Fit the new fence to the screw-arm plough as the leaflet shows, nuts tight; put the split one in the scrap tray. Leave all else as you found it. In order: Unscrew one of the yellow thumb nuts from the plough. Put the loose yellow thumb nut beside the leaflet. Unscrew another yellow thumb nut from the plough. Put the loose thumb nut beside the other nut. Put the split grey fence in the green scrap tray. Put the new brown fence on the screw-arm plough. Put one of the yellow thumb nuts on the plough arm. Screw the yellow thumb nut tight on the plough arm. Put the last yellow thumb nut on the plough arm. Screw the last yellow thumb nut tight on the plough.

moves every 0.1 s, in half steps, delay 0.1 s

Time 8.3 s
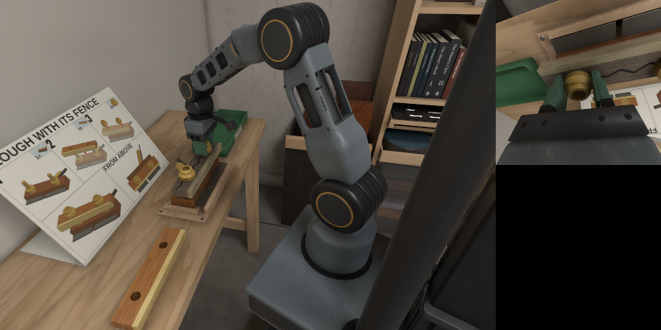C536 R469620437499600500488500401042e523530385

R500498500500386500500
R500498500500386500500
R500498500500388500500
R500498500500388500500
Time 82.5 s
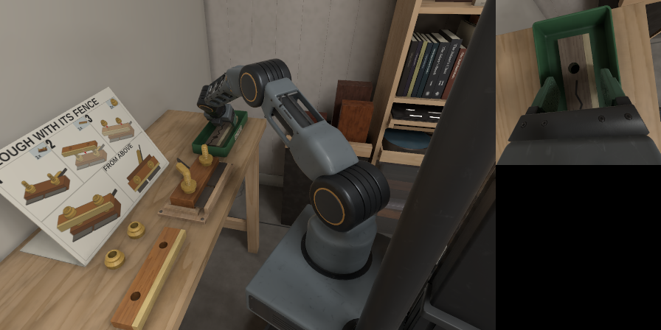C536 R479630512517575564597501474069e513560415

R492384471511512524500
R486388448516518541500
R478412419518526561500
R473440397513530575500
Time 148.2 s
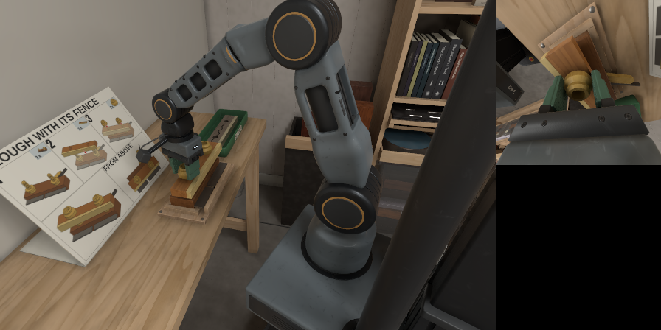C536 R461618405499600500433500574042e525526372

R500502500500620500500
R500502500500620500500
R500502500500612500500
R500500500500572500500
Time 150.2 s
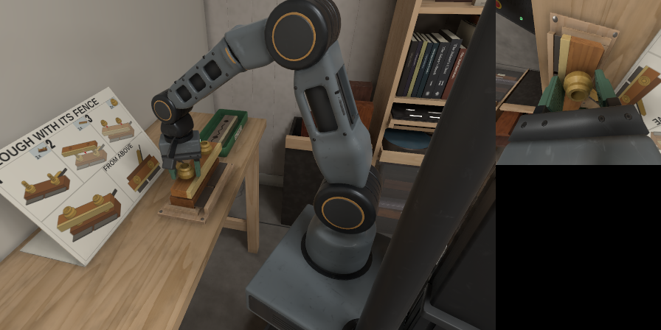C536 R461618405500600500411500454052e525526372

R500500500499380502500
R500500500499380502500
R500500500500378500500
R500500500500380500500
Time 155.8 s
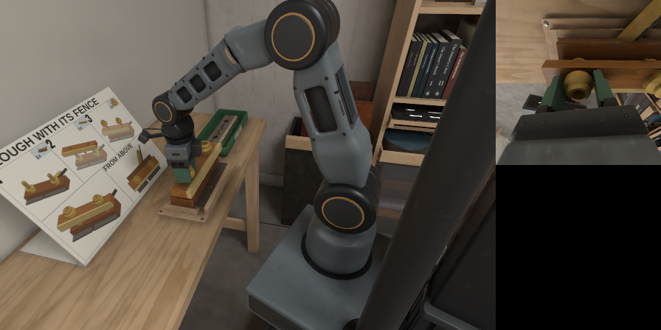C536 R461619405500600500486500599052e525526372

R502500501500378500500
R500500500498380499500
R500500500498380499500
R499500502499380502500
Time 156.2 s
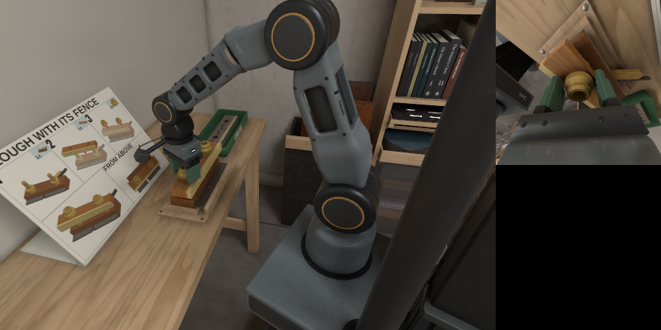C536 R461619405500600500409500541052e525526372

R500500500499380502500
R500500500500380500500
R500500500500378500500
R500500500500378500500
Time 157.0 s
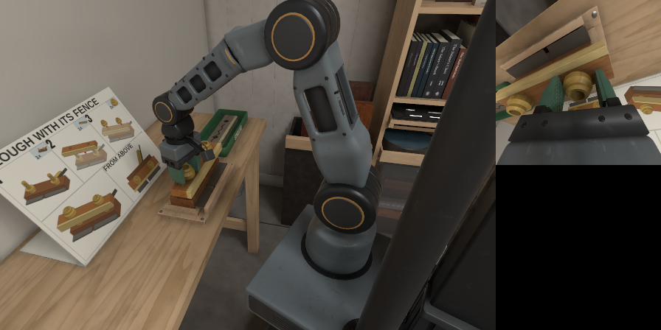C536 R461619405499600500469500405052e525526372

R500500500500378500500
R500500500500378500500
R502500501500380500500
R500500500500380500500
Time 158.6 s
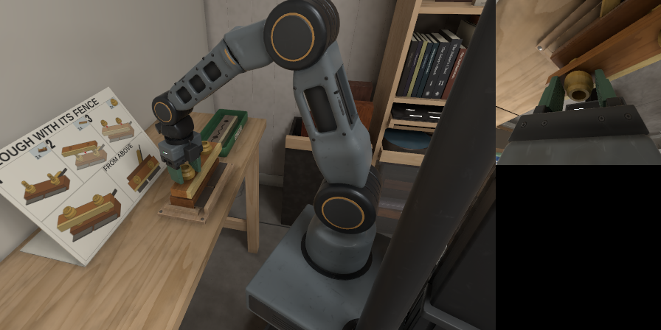C536 R461619405500600500562500578052e525526372

R500500500500516500500
R500500500500556500500
R500500500500596500500
R500500500500616500500
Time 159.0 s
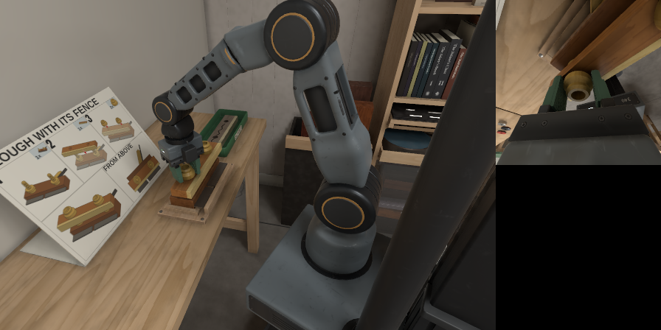C536 R461619405500600500592500539042e525526372

R500500500500622500500
R500500500500622500500
R500500500501620498500
R500500500501620498500
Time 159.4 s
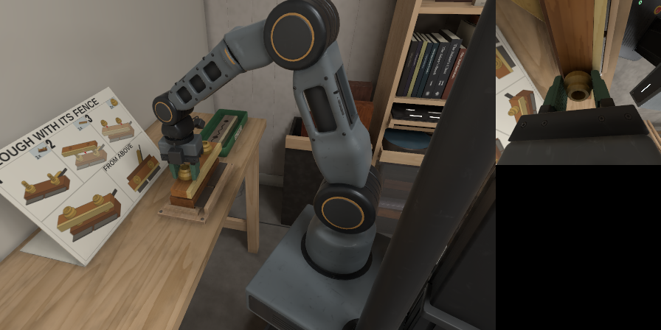C536 R461619405500600500588500452042e525526372

R500500500501620498500
R500500500501620498500
R500500500501622498500
R500500500501622498500
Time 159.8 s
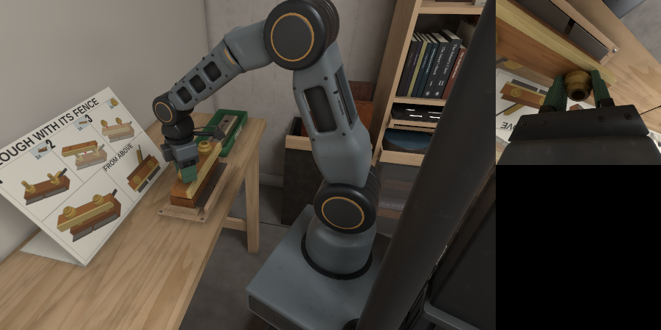C536 R461620405499600500528500404042e525526372

R501500498501620498500
R501500498501620498500
R501498498501622498500
R501498498501620498500
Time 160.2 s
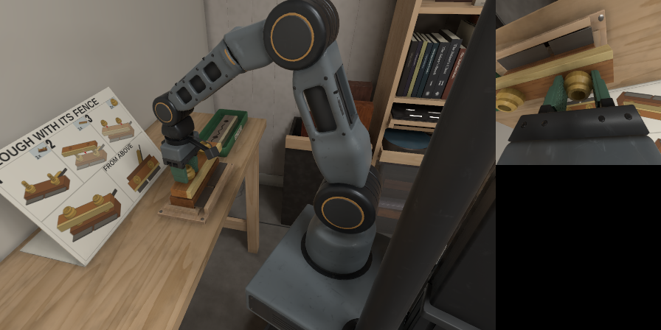C536 R461620405499600500434500425042e525526372

R501498498500620500500
R501498498500622500500
R501498498499622497500
R501498498498620499500
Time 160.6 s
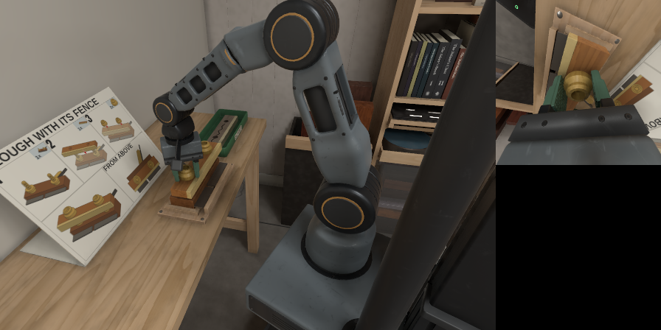C536 R461620405499600500400499494042e524526372

R501498498500620500500
R501498498500622500500
R499498497498620499500
R499498497498620499500
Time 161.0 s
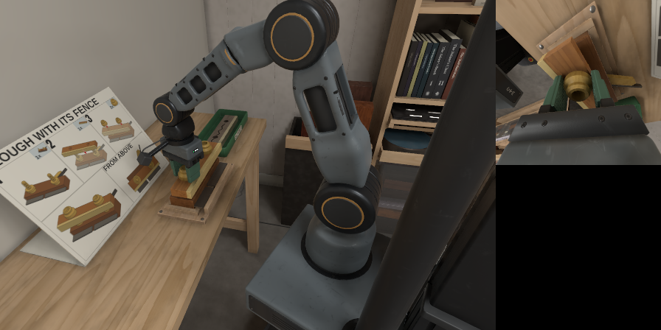C536 R461620405499600500432500574041e524526372

R499498497500622500500
R498498499500622500500
R498498499500614500500
R498498499500572500500
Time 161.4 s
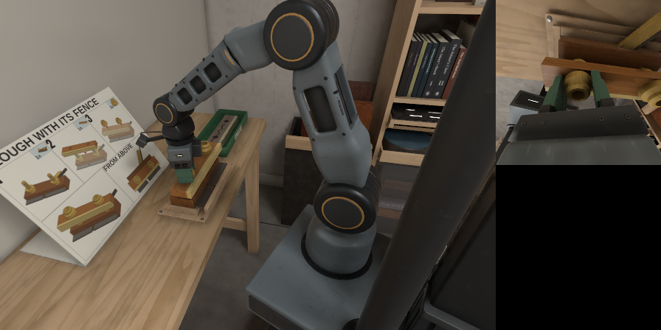C536 R461620405499600500514500599041e524526372

hold
hold
hold
R498498499500496500510
R498498499498486499500
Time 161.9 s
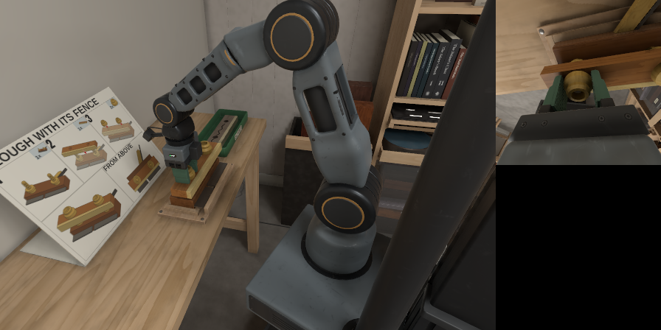C536 R461620405499600500524500597041e524526372

R498498499498448499500
R498498499500410500500
R500498500500392500500
R502500501498390499500
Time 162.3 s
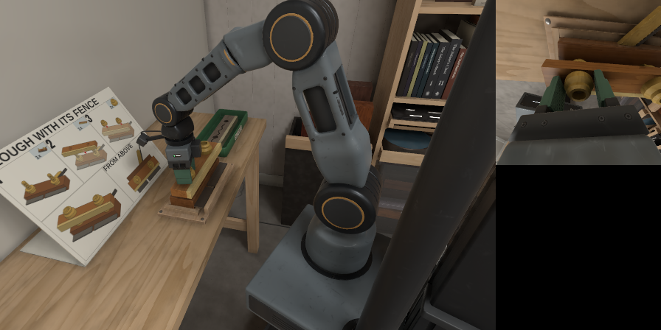C536 R460620405500600500479500598051e524526372

R502500501498390499500
R500500500499390502500
R500500500499390502500
R500500500500390500500
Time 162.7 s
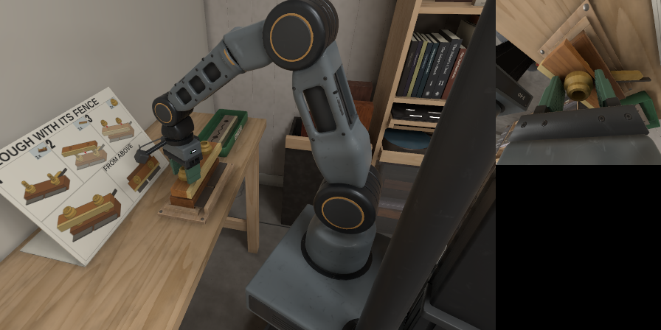C536 R461620405499600500410499543051e524526372

R500500500500390500500
R500500500500390500500
R500500500500390500500
R500500500500390500500
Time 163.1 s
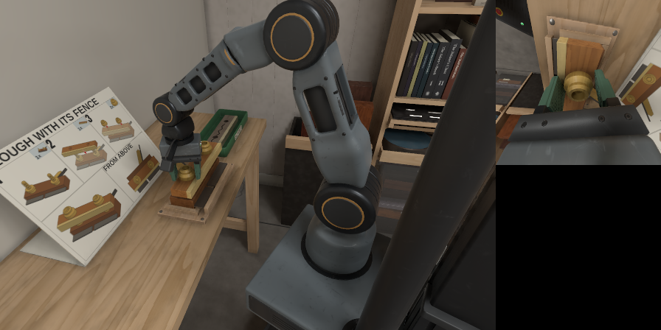C536 R461620405499600500407500463051e524526372

R500500500498392499500
R500500500498392499500
R500500500500390500500
R500498500500390500500
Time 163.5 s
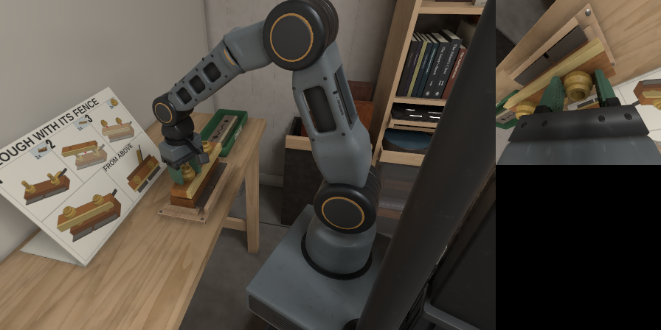C536 R461620405500600500453500412051e524526372

R500498500500390500500
R500500500500390500500
R500500500499390502500
R500500500499390502500
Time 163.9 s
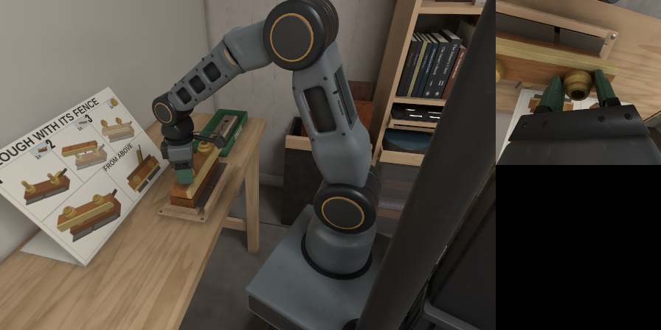C536 R461620405500600500533500406051e524526372

R500500500500392500500
R500500500500398500500
R500500500500436500500
R502500501500476500500
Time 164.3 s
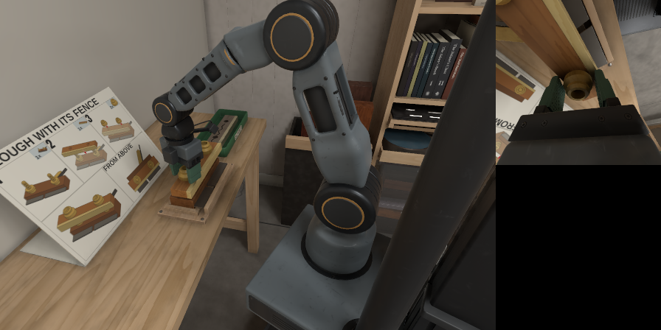C536 R461620405500600500589500454051e524526372

hold
R500500500
R500500500500502500460
R500500500500504500460
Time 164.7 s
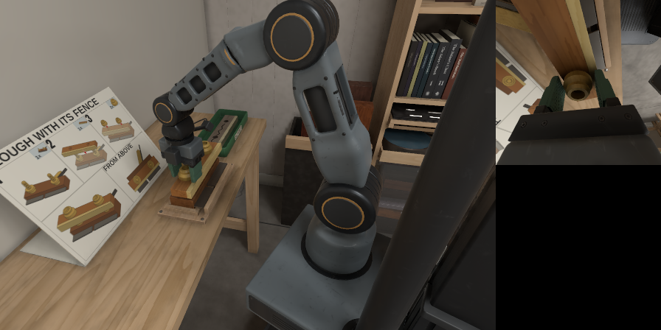C536 R461620405500600500591500458051e524526372

R500500500500516500460
R500500500500554500500
R500500500500596500460
R500500500501616498490
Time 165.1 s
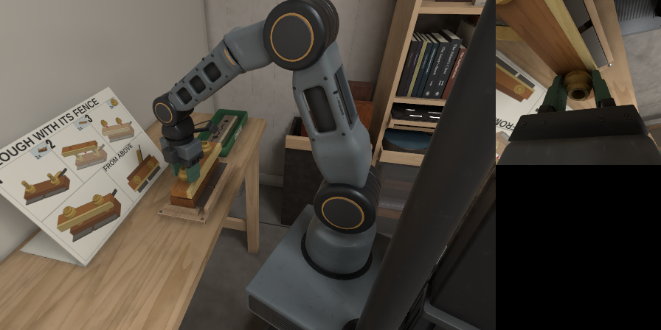C536 R461620405499600500568500427043e524526372

R500500500501618498490
R500500500500618500490
R500500500500620500500
R500500500500620500500
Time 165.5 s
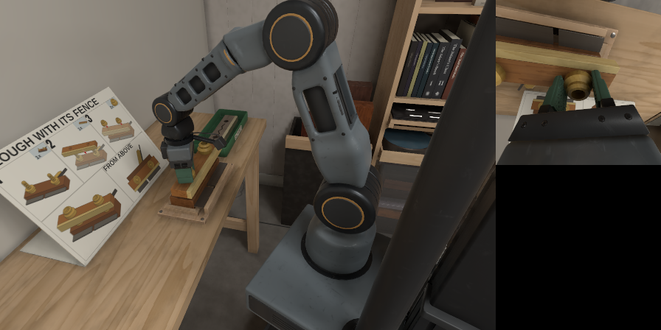C536 R461620405500600500476500403042e524526372

R501500498500620500500
R501500498500620500500
R501500498501620498500
R501500498501620498500
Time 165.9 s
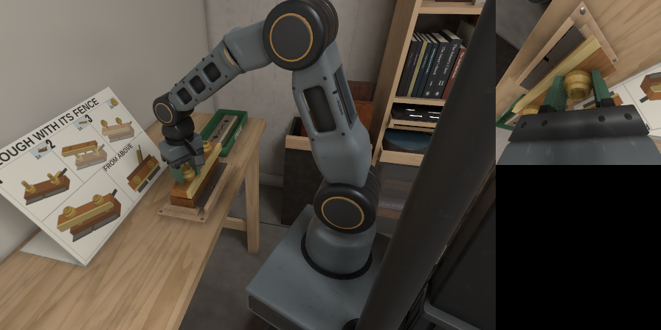C536 R461620405500600499414499448042e524526372

R501500498501616498500
R501500498501598498500
R501500498501578498500
R499500497501562498500
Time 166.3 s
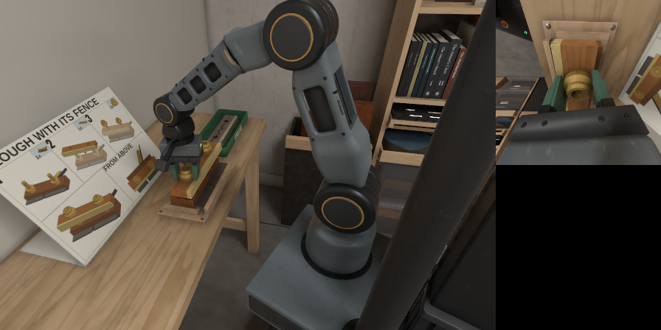C536 R461620405499600500403499524042e524526372

R499500497501552498500
R498500499501542498500
R498500499498536499500
R500500500500534500500
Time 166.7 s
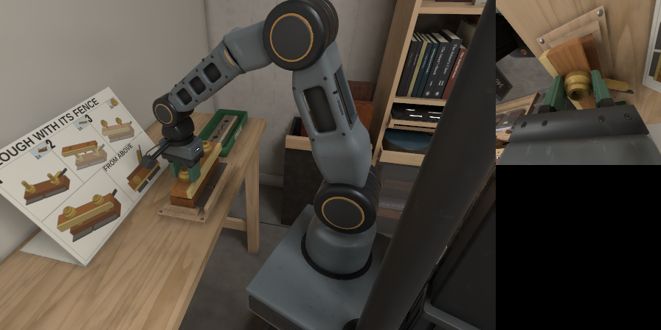C536 R461620405500600500415500552042e524526372

R500500500500532500500
R500500500500534500500
R500502500500534500500
R500500500500490500500
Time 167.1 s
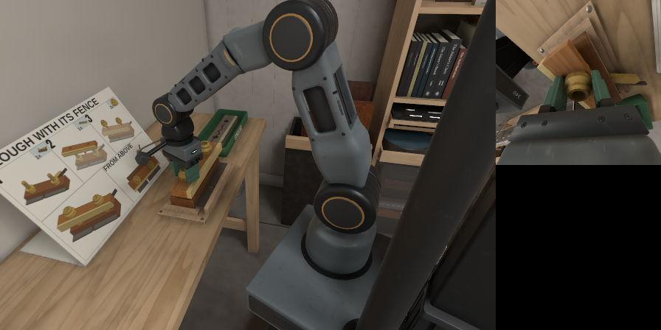C536 R460620405500600500426500567042e524526372

hold
hold
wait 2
R500500500500506500500
R500500500500516500500
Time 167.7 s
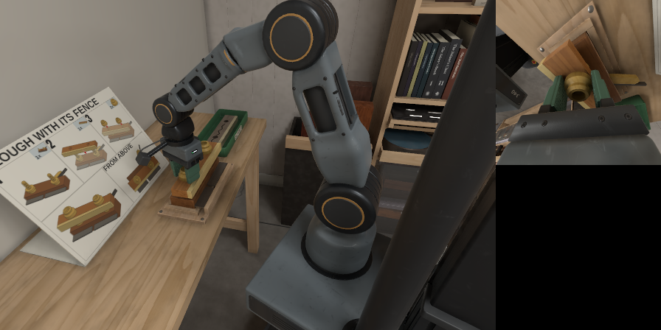C536 R461620405500600500421500562042e524526372

R500500500500526500500
R502500501501528498500
R502500501501522498500
hold
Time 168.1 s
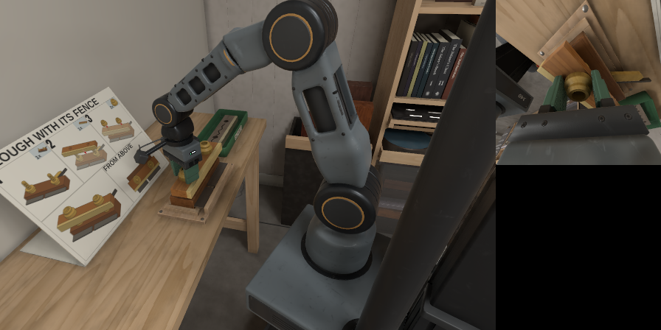C536 R460620405500600500430500571042e524526372

hold
R501500498498506499528
hold
hold
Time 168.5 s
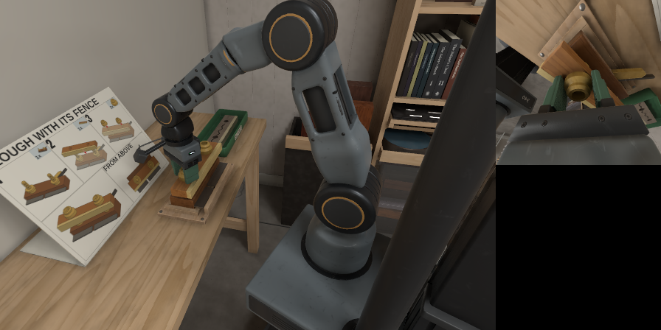C536 R460620405500600500432500573042e524526372

R500500500500504500500
hold
hold
hold
hold
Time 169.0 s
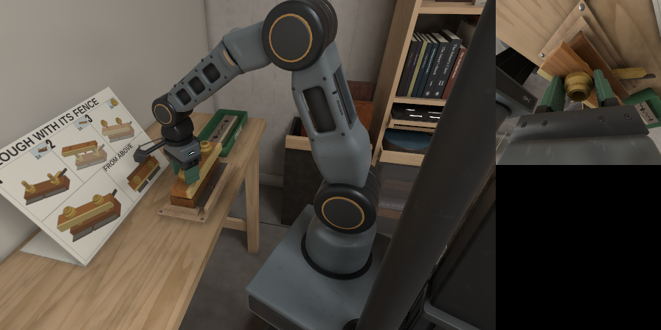C536 R460620405500600500432500574058e524526372

hold
hold
R502496501
R502478501
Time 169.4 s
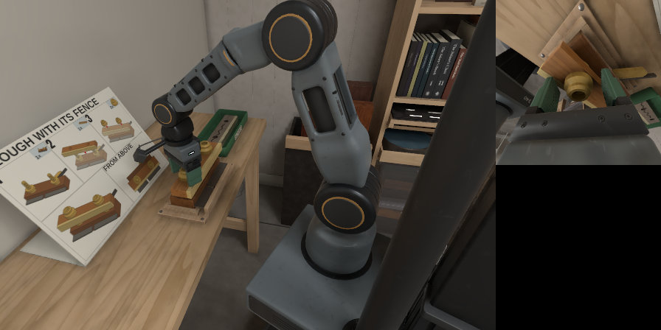C536 R461620405500600500433500574070e524526372

R500458500501500503500
R500438500508500517500
R504428500516500534500
R514424500523500546500
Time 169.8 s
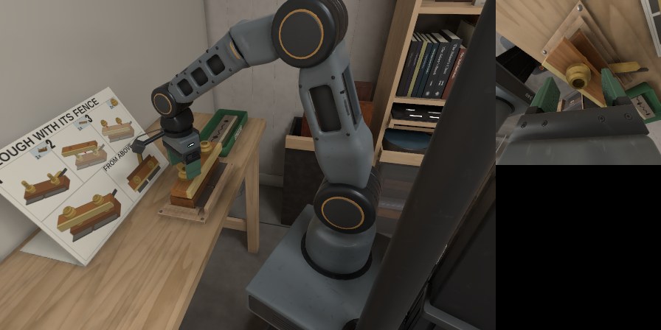C536 R461608405488599506434487574070e534522367

R520426499527500551500
R527430496529500552500
R530434493527500551500
R529446495520500539500
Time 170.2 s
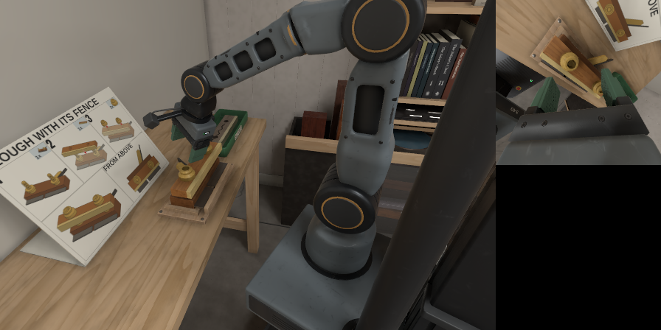C536 R466595404456587523444453568070e559520354

R523460498514500523500
R510480499505500510500
hold
R500500500
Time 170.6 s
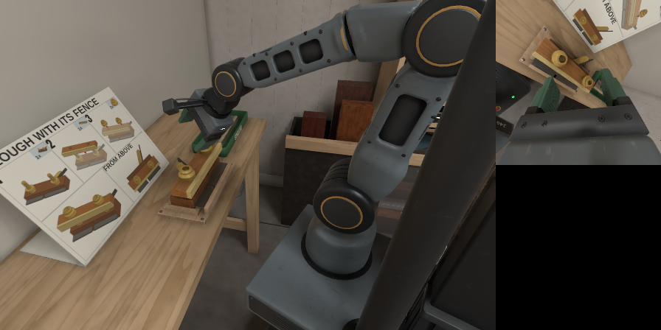C536 R470588404443576530453440564070e567522349

hold
hold
hold
hold
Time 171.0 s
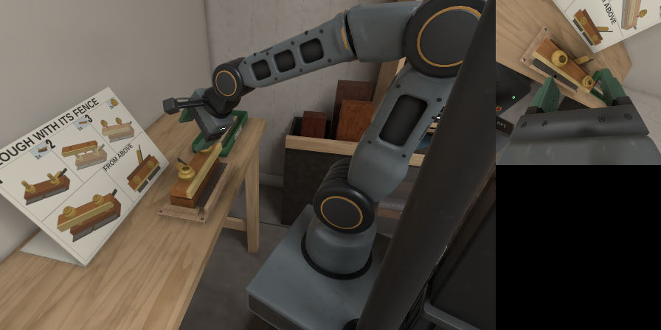C536 R470588404443577529452440564070e567522349

hold
hold
hold
hold
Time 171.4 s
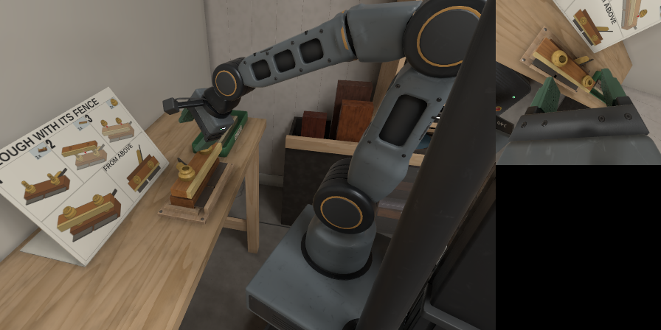C536 R470588404443577529452440564070e567522349

done
